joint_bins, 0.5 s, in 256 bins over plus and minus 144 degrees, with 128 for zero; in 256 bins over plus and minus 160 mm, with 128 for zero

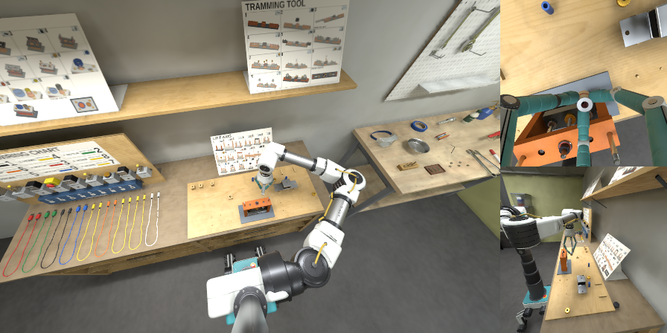R joints 87 54 -83 112 -92 94 16, 442 -182 186, 1 0 -100, -75 -67 -1, 14, tips 0 -13 198, 12 7 199, -12 7 199. Torso joints 436. Base. Camera 50 -24 1088, 53 -11 -84, -21 -98 0

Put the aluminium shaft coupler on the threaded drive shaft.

130 124 130 136 131 130 129 0 128 128 128 128 128 128 128 128 128 128 128 128 128
